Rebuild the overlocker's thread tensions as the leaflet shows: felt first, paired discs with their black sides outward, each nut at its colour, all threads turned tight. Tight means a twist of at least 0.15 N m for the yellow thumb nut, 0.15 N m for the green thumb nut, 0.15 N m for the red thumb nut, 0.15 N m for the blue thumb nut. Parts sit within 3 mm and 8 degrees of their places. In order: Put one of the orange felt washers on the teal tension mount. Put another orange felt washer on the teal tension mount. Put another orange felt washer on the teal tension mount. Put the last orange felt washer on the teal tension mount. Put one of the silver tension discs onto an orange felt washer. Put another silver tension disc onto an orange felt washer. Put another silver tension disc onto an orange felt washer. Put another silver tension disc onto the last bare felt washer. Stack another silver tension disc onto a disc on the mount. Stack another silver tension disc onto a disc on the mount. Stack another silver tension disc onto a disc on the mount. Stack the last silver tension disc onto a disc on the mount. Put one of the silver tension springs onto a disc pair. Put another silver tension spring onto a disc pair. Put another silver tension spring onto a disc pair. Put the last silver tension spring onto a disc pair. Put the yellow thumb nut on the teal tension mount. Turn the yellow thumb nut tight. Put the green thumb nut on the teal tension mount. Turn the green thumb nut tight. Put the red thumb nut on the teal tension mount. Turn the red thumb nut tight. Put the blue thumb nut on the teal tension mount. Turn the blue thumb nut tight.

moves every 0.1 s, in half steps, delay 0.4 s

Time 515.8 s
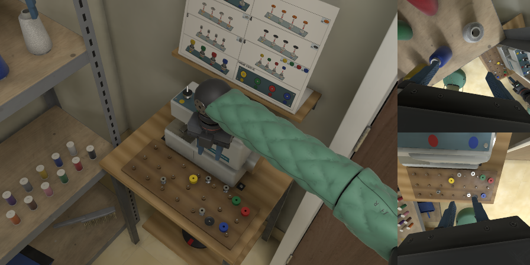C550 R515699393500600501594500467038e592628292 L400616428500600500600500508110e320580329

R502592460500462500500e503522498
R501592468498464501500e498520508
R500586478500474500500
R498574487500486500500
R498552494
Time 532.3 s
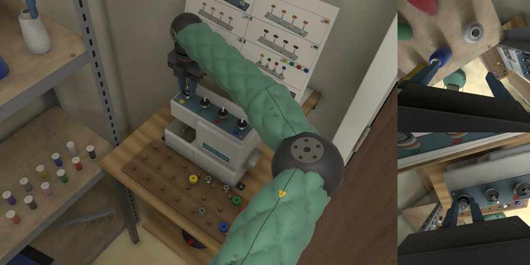C550 R498693451500600500580500440026e552623335 L400616428500600500600500508110e320579329

R473484401502498499500e540494469
R493502387500490500500e556502454
R514520390500480500500e557514453
R535544398500474500500e561528448
R544560411502472499500e559534447
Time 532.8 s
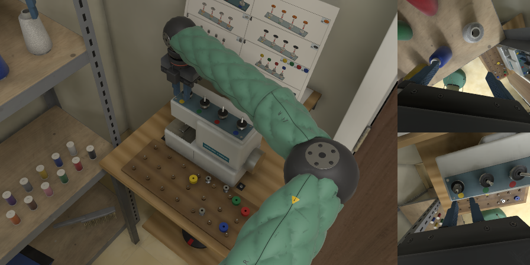C550 R494691440500600500580500440026e556622331 L400616428500600500600500508110e320579329

R551574425503472498500
R555580438503474498500
R553592450503474498500
R549594465503474498500e522542478
R543600481503474498500e511536491
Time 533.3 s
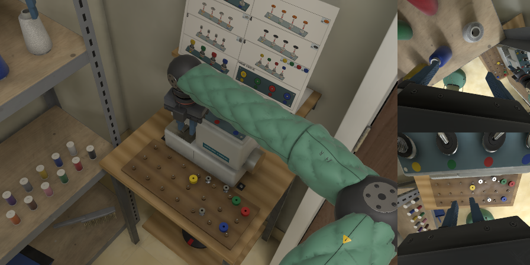C550 R500700415501600503590501457026e574624315 L400616428500600500600500508110e320579329

R533596492506476498500e503538501
R525590498506482498500e495536511
R516574502504490499500
R507554503
R503536501
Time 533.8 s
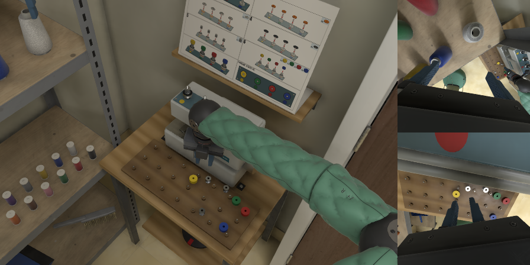C550 R513725406501600506598500479026e585634304 L400616428500600500600500508110e320580329

R499518498502500499500
R499504498
hold
hold
hold
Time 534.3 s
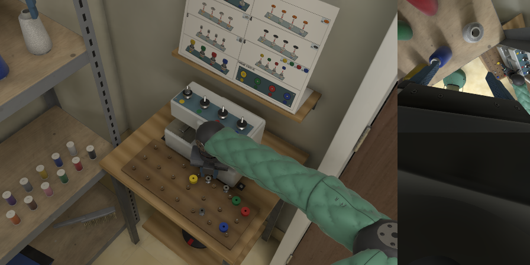C550 R516741407501600509599500485026e585641305 L400616428500600500600500508110e320580329

R498506497
R498516497
R498526497
R497526499
R499516498
R499502498
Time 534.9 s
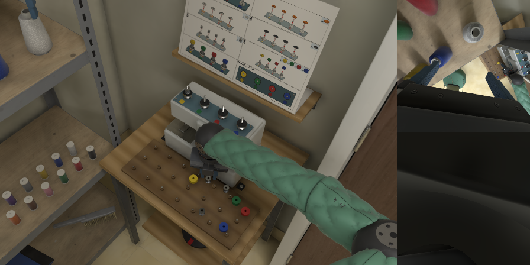C550 R516744407501600509599500485026e585641305 L400616428500600500600500508110e320580329

hold
hold
R499496498500500500493
hold
hold
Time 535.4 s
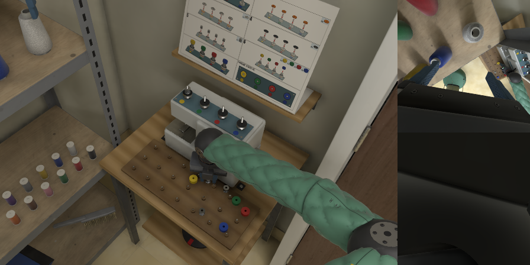C550 R516749407501600509599500485026e584643306 L400616428500600500600500508110e320580329

R499496498500500500493
hold
R499496498500500500493
hold
hold
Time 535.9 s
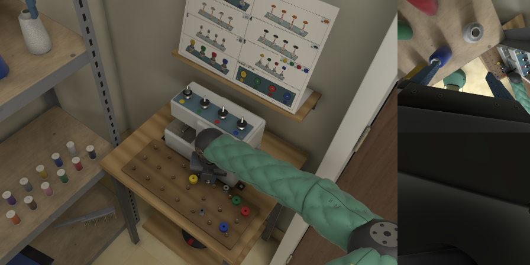C550 R516749407501600509599500485016e584644306 L400616428500600500600500508110e320580329

R498492497
R498476497e492494510
R496454498e492486510
R491424501500506500500e494474506
R485400503500512500500
R479388509500518500500
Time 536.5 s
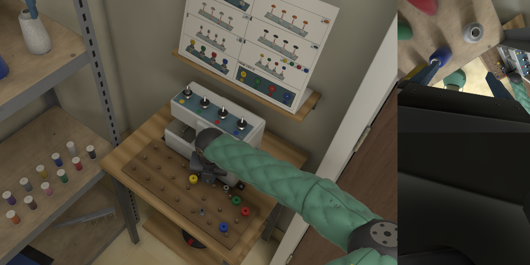C550 R516748407501600509599500485016e584643306 L400616428500600500600500508110e320580329

R477386513499520498500
R477392515497522499500e477466527
R474390519500522500500e475464528
R475392524500522500500e472462530
R478394529500520500500e470468531
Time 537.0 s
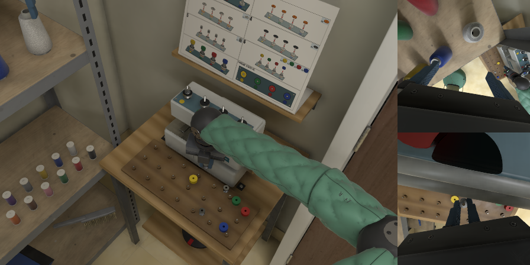C550 R513727408502600509597500476016e585636304 L400616427500600500600500508110e320580329

R481392537500520500500e463466539
R484398542500520500500e460466541
R488402554500522500500e451466549
R494414564500522500500e446470552
R507440572502520499500
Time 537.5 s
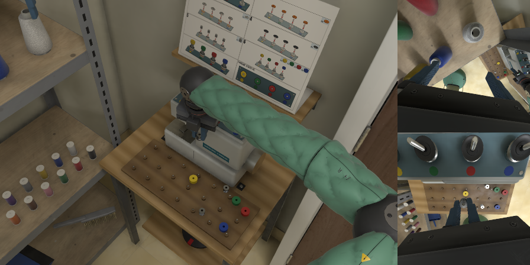C550 R508702414503600508591500460016e581626308 L400616428500600500600500508110e320580329

R517472573501516497500
R522500562
R521516546
R518520527
R512516514
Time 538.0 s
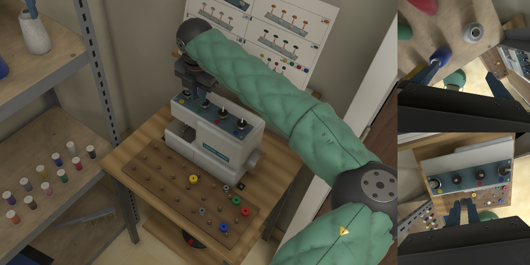C550 R507679431505600507581500442016e571617317 L400616428500600500600500508110e320580329

hold
R500498500
hold
hold
R498500497
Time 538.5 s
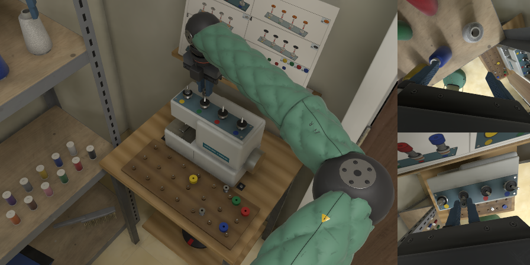C550 R512684441506600507580500440016e566620323 L400616428500600500600500508110e320579329

R497502495
R497506495
R498508497
Re484504515
hold
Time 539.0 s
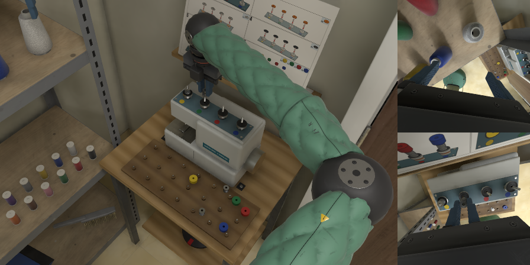C550 R512684441506600507580500440016e566620323 L400616428500600500600500508110e320579329

R498496497500500500504
hold
hold
hold
hold
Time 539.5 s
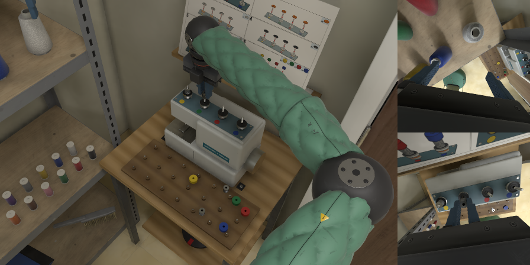C550 R512686441506600507580500440016e566620323 L400616428500600500600500508110e320579329

hold
R499510498
R499522498
R499526498
R498518497
R498510497
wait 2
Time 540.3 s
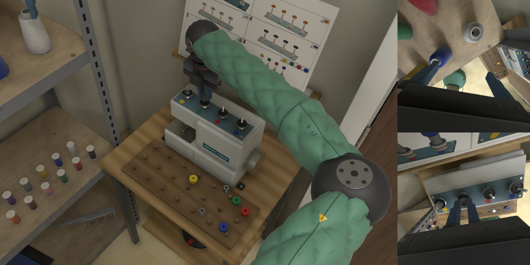C550 R512689441506600507580500440016e566621323 L400616428500600500600500508110e320579329

hold
R498496497500500500511
hold
hold
hold
R492490491
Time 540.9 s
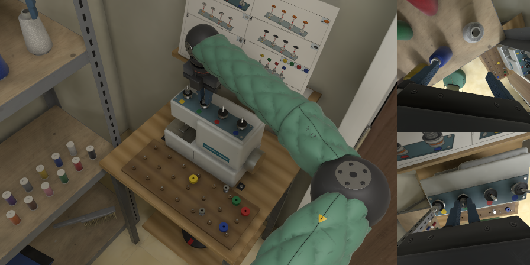C550 R512692441506600507580500440016e566623323 L400616428500600500600500508110e320579329

R482484476
R471480449
R464482421e520496480
R469492398500504500500e533498466
R478506390500512500500e538506460
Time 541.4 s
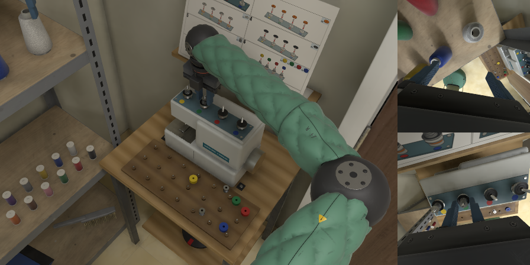C550 R511692440506600507580500440027e566623323 L400616428500600500600500508110e320579329

R492522390498518501500e542514455
R502536394497522502500e541522456
R510546400496524505500e539530457
R515558404496524505500e538532456
R517566412495524503500
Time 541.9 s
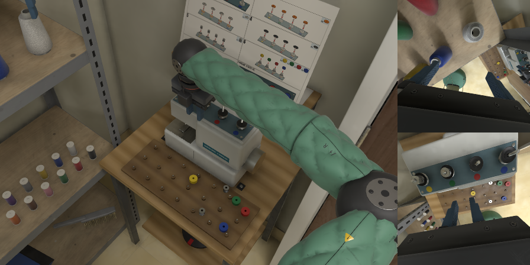C550 R504690420506600507578500437027e575621313 L400616427500600500600500508110e320579329

R517574417495524503500
R515580428496524505500
R515590435496524505500
R510594450496524505500e511534488
R508596461498524504500e501528502
